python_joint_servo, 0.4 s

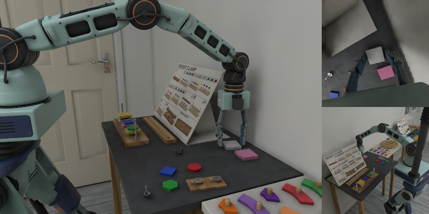R joints 0 70 18 55 -20 58 -72, 683 92 27, 0 0 -100, 100 -1 0, 70. Torso joints 379. Base. Camera 355 -714 386, 9 96 -26, 99 -10 -3
arm.servo_j([0.002, 1.222, 0.313, 0.956, -0.347, 1.004, -1.263])
arm.gripper.move(0.070)
torso.move(0.379)
base.move(0.000, 0.000, 0.000)

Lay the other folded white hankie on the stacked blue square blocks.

arm.servo_j([0.002, 1.223, 0.313, 0.955, -0.346, 1.005, -1.264])
arm.gripper.move(0.049)
